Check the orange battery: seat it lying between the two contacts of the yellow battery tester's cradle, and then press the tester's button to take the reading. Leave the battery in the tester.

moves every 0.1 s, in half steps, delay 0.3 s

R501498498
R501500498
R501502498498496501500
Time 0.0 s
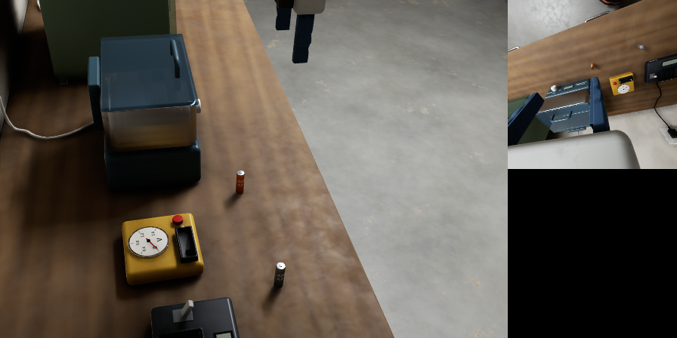C541 R525607438500600500520500402096e590544452

R499506496497492503500
R495510497495486505500
R493514496491480507500
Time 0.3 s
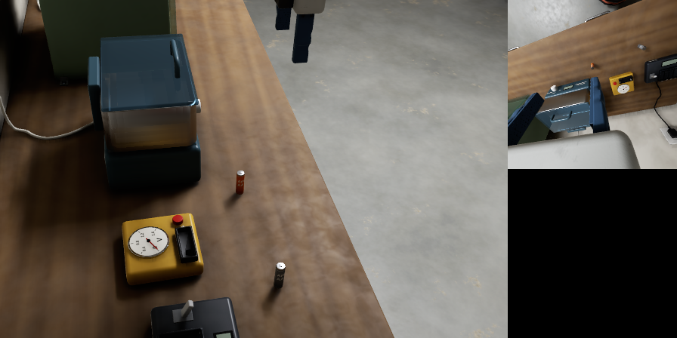C541 R525607438500600500520500402096e589544452

R490516495488476510500
R488520493487470512500
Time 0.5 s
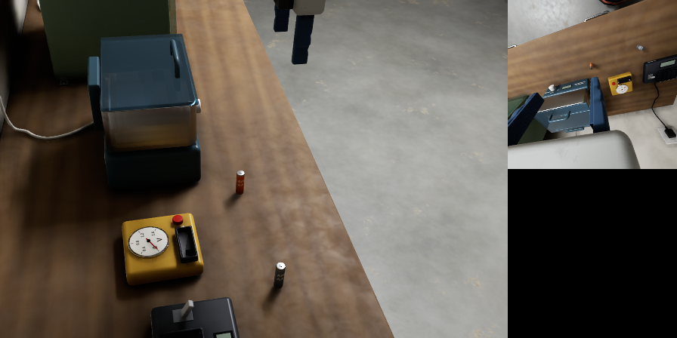C541 R525608438499600499523499403096e590544453

R486524494486466516500
R483526490485462521500
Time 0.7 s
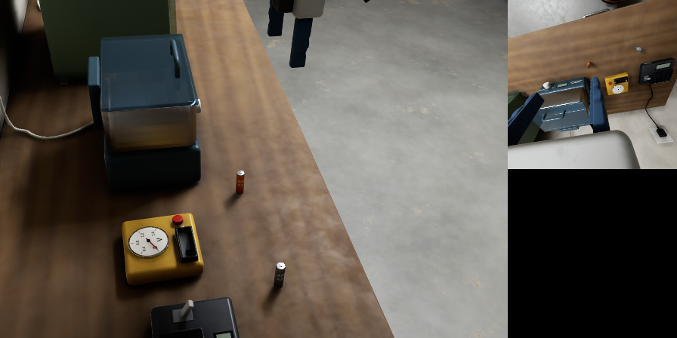C541 R524610438497600495531496405096e590546454

R480526489486458525500
R478528488485456529500
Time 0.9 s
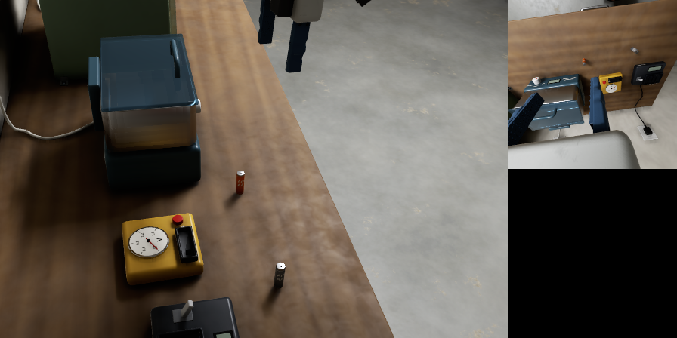C541 R522612437494599490542493409096e590548456

R477528486487454533500
R475528484488452539500
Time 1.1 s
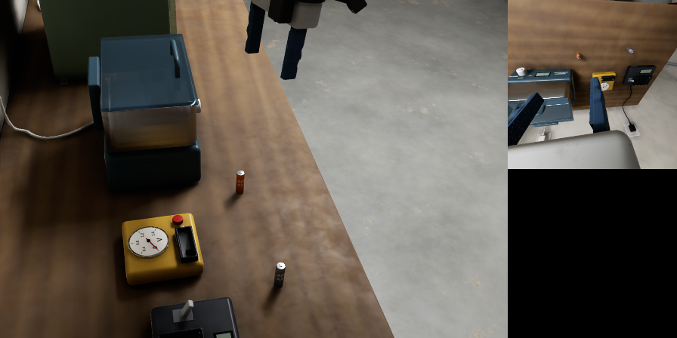C541 R521614437490598485551492415096e591551459

R475528484490452545500
R473528485491452550500
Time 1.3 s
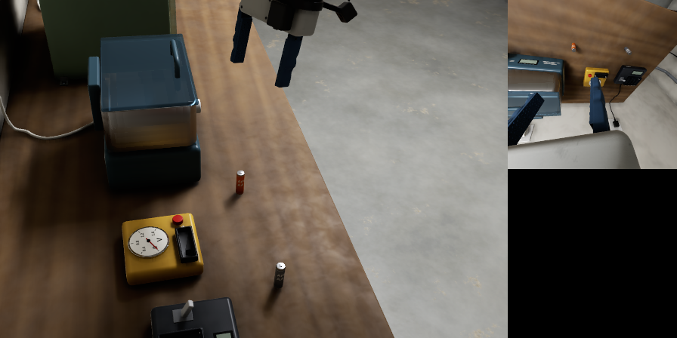C541 R518618435483595475569494428096e592555463

R473524485497454555500
R471522485500458558500
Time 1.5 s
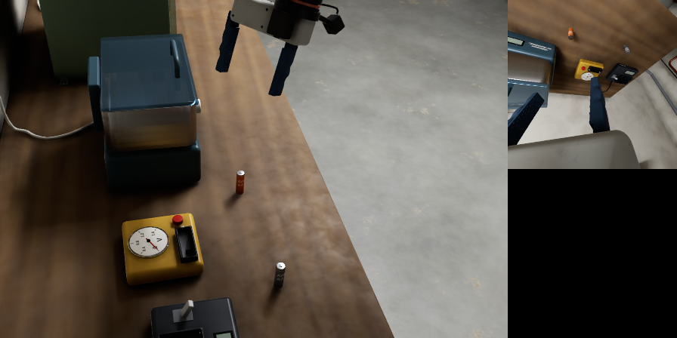C541 R515622434475591467582501443096e593560466

R471520485503462562500
R472518489510468564500
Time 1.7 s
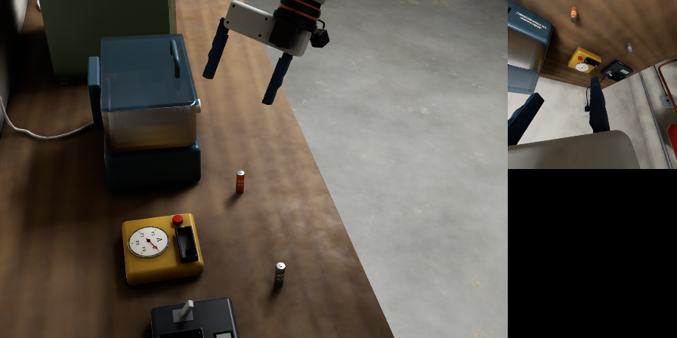C541 R512625432466584458590516459096e594567469

R473516493515474566500
R474516497519478567500e527584507
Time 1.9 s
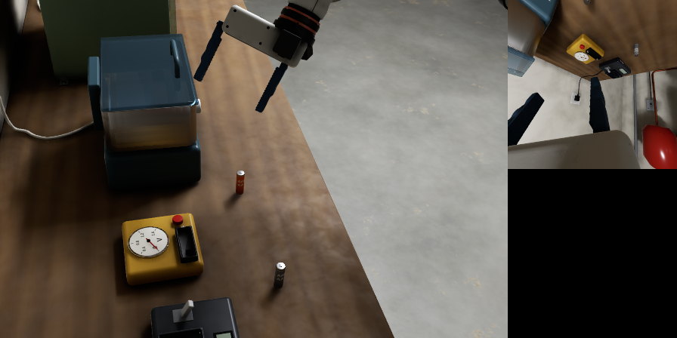C541 R509627431459578453591530471096e596574472

R477514498525484566500e527580501
R480514504531492564500e526580495
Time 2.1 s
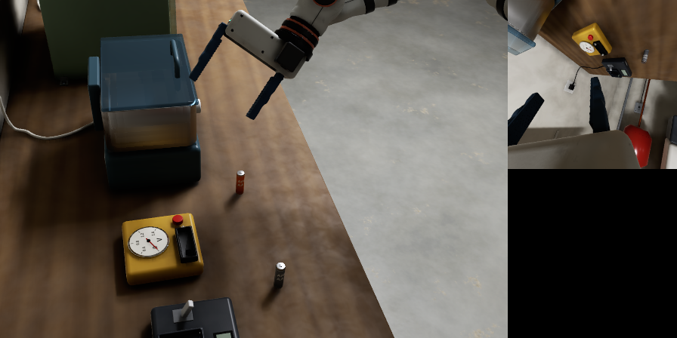C541 R505630430446566448582556487096e599582474

R483514507535498559500e528582490
R487518512540504553500e529580484
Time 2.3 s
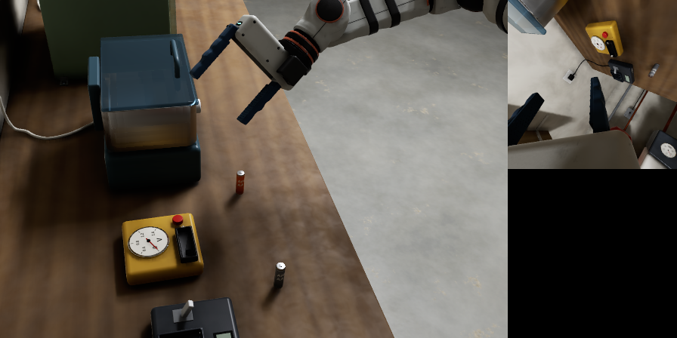C541 R502631430435554447565576499096e602591475

R490518515543508550500
R495522518548512543500
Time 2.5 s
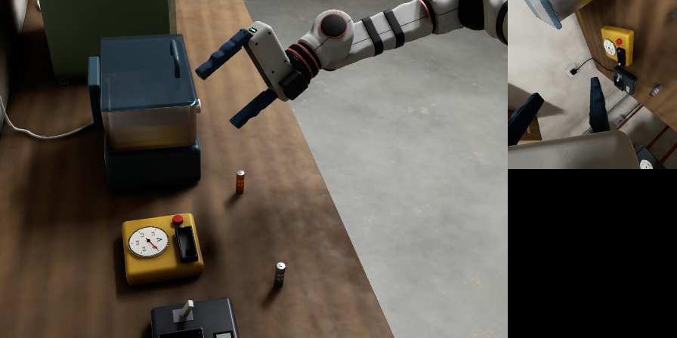C541 R500633430425543450544589510096e605599474

R499522519549516534500
R504524520551518527500e527564465
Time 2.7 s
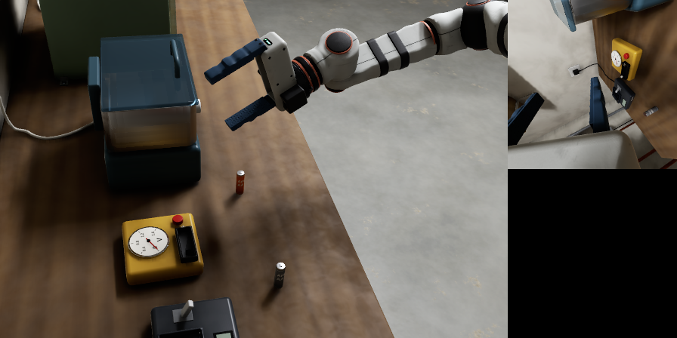C541 R498635432417534456525594524096e608608473

R507528519552520521500e526560459
R512532520549520513500e525556457
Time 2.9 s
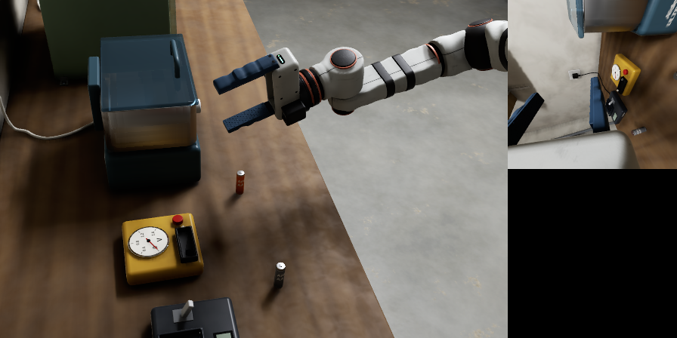C541 R498637434410526465511591540096e611616470

R515532516549520505500
R519534515548518499500
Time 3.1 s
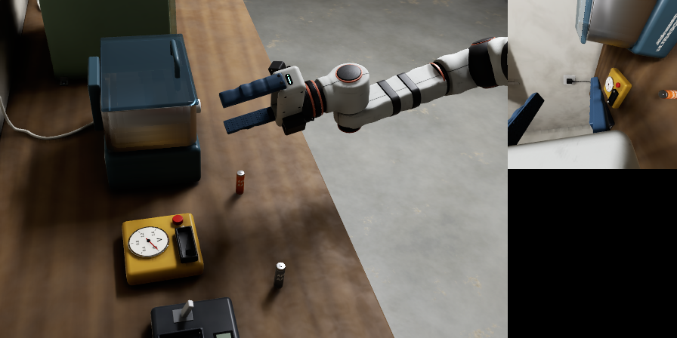C541 R498640437405522476505583556096e614623466

R520534513545518496500
R522534510541516492500
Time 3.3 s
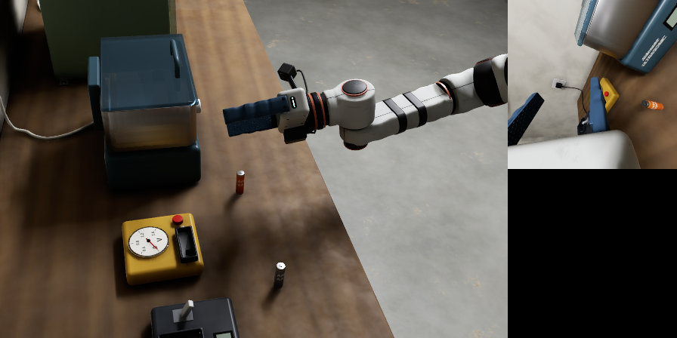C541 R499644439403520488506571570096e617629461

R523534508538512487500
R524532505535510484500
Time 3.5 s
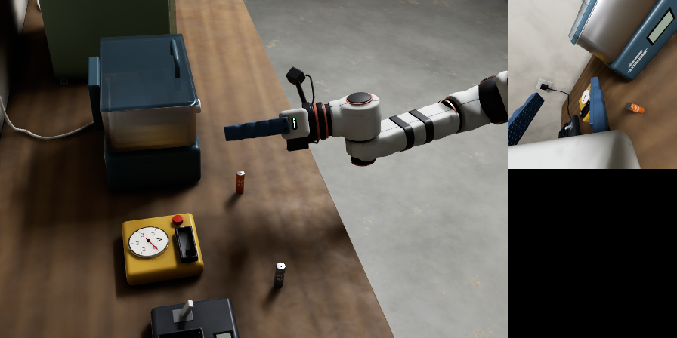C541 R501647441402521499511557582096e620635456

R523530502530508483500
R523528500527508484500
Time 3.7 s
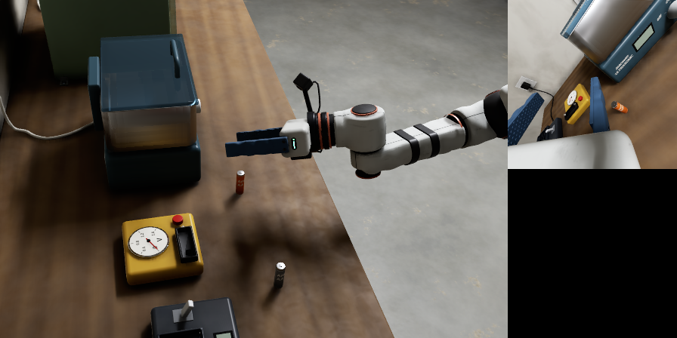C541 R504651442403523509518543589096e622639451

R520526498523506485500
R518522499518504484500
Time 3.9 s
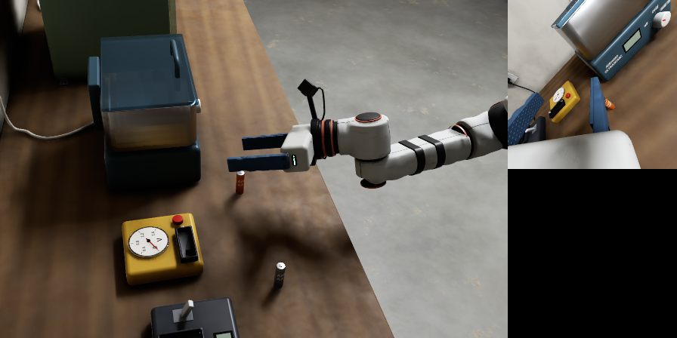C541 R506654443404526514522532592096e624641447

R514518498515502487500
R512514497512502490500
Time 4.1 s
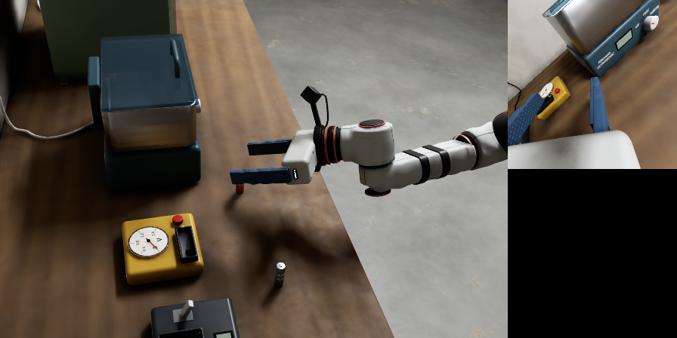C541 R509658443407530522528517595096e625644443

R510510497506502492500
R506504498503500495500
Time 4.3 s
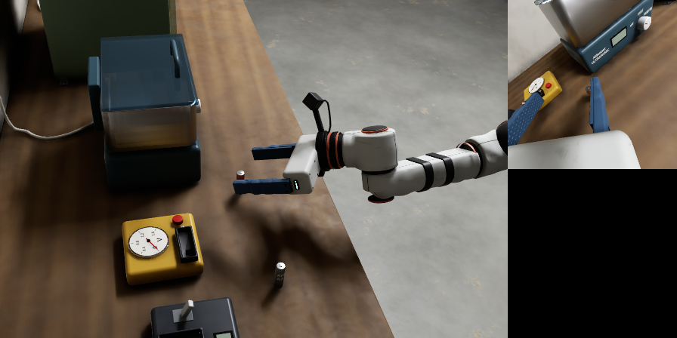C541 R511661443410534526530508595096e626645440

hold
R501500498
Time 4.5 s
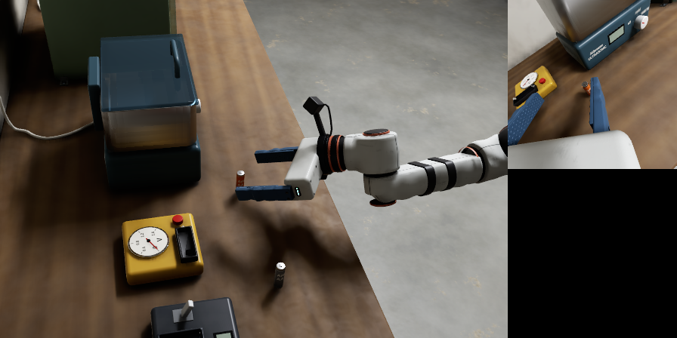C541 R512662443411536528531502595096e627646438

hold
hold
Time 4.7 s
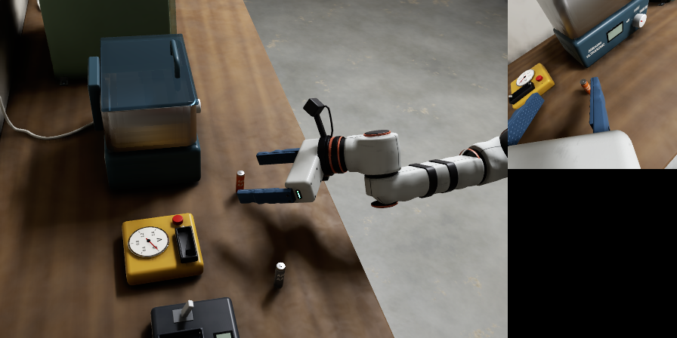C541 R513663443412537529531500595096e627646437

hold
hold
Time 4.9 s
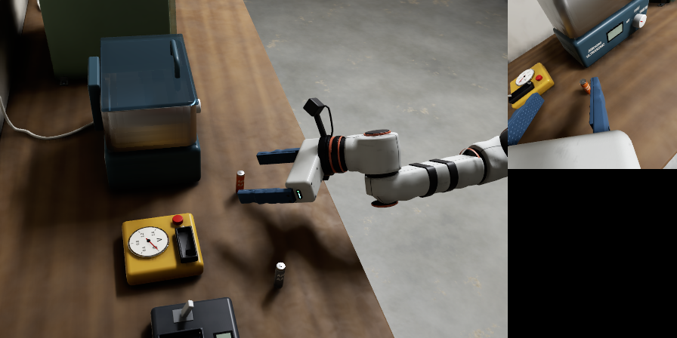C541 R513663443412537528531500595096e627646437

hold
R499498496
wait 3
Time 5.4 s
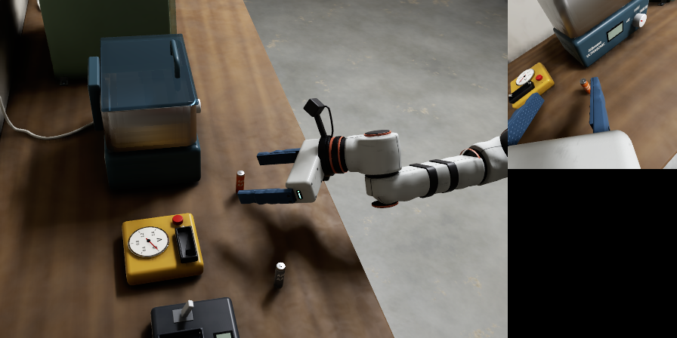C541 R513663443412537528531500595096e627646437

R490524495500500500460
R477548492500502500460
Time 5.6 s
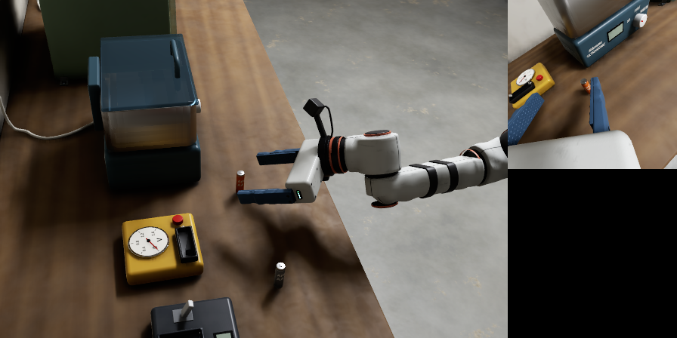C541 R513663443412537528531500595096e627646437

R475548493500500500460
R479538493500498500460
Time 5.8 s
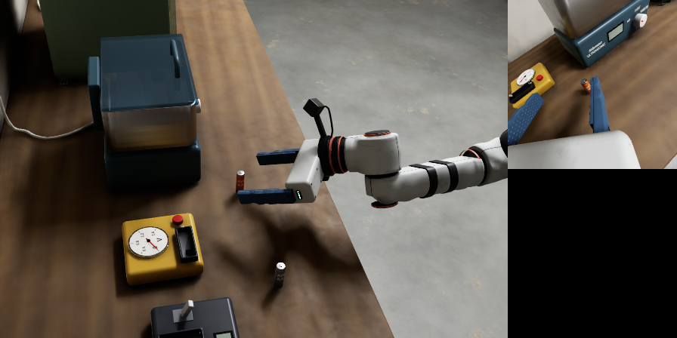C541 R513663443412537528531500595096e627646437

R486528496500500500461
R493518496500500500500
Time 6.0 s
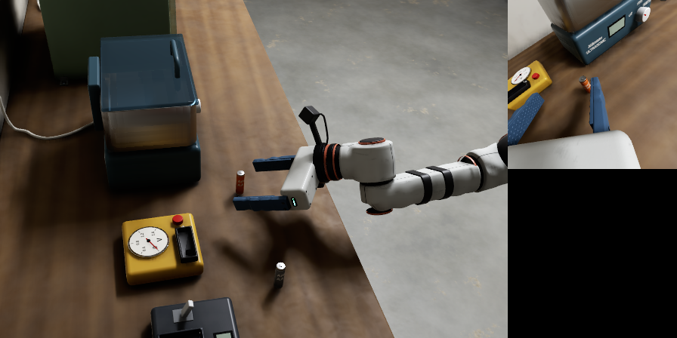C541 R510668442412537529532500595091e624648433

R496508495
R498502494
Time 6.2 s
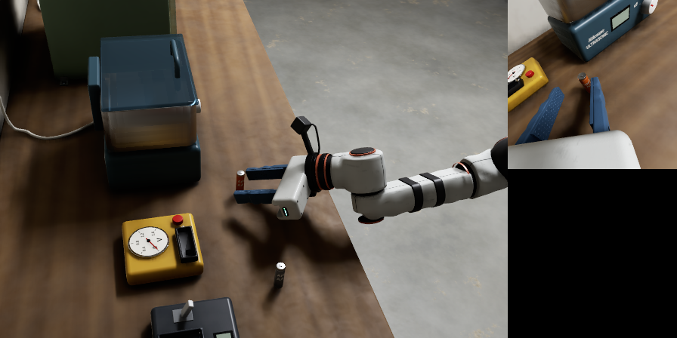C541 R508672442412537529531500595054e622649432

hold
R499500498
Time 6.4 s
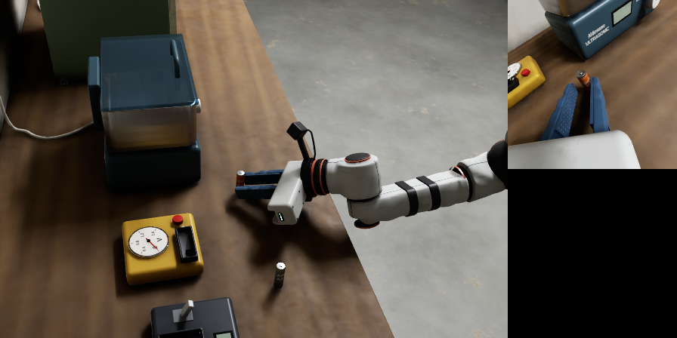C541 R507675442412537529532500595029e621649430

R499500498500500500471
hold
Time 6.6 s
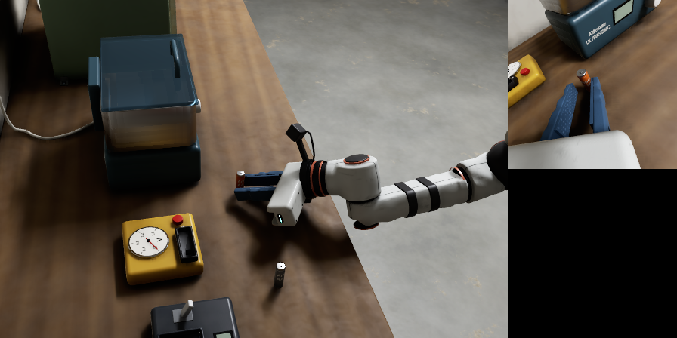C541 R507675441412537529531500595029e621649430

hold
hold
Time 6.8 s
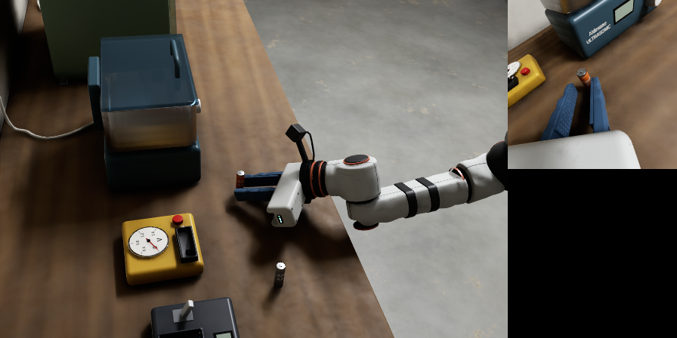C541 R506675441412537529531500595029e621649430

hold
hold
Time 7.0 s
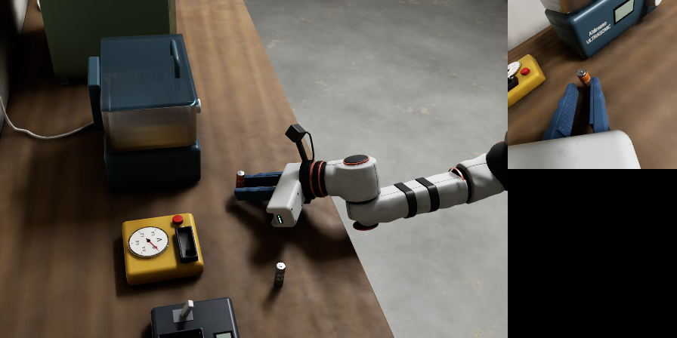C541 R506675441412537529531500595018e621649430

hold
hold
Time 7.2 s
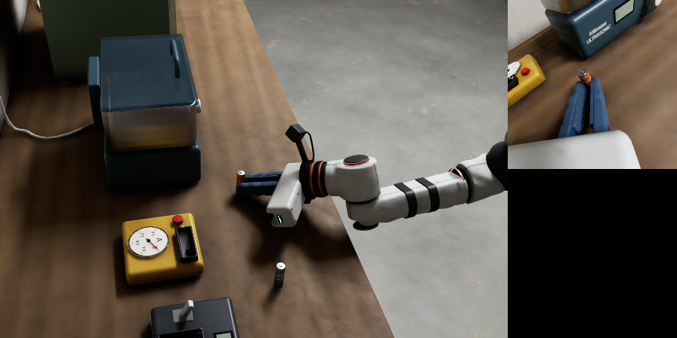C541 R506675441412537529531500595012e621649430

R502490499492506502500
R502482499485510504500
R498474492479514506500
R492472486473518506500
R488474479468518505500
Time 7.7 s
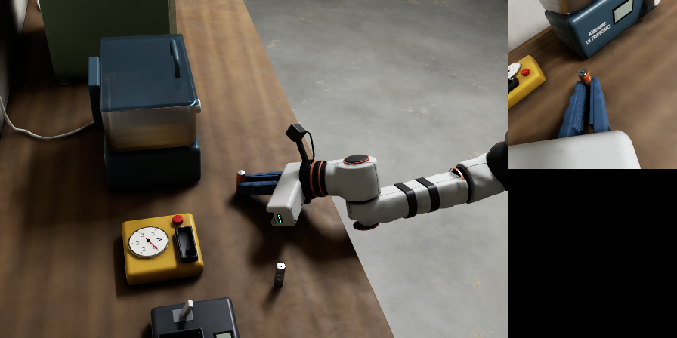C541 R506675441412537529532501595012e621649430

R484476471468518503500
R480480468467516501500
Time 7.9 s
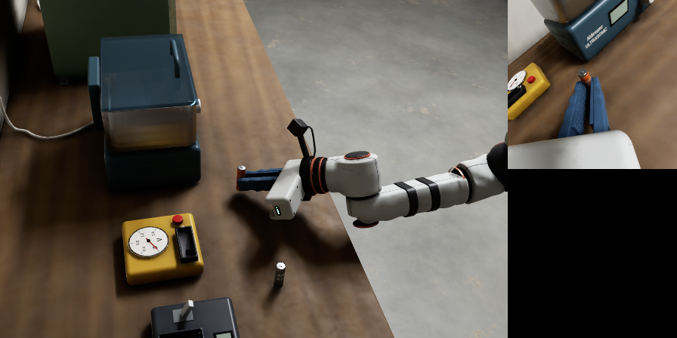C541 R506672441413538531537511592012e620649429

R477482465466512497500
R476482461467510495500
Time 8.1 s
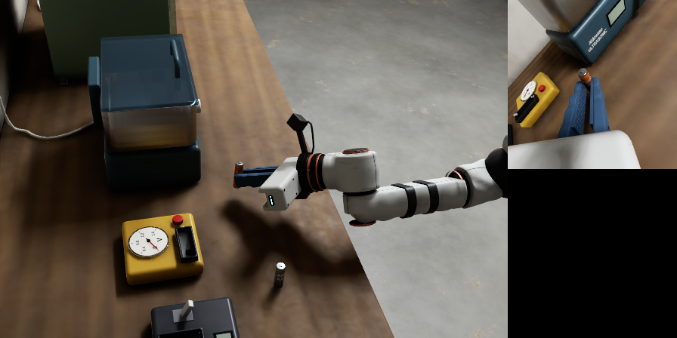C541 R505669439414540532543523587012e618650425

R476482459467510493500
R476482459466508491500
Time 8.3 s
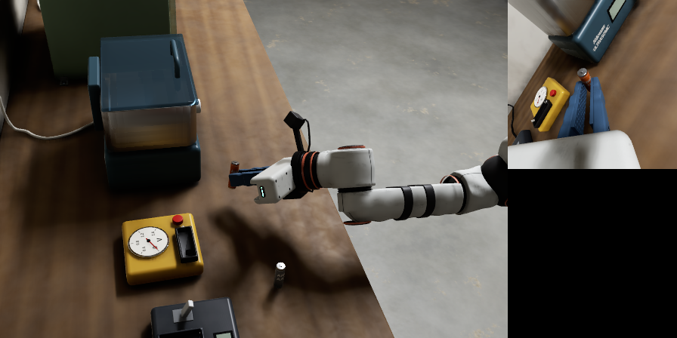C541 R503667435416544532549534580012e614651421

R477484457465504487500
R478486459466502485500
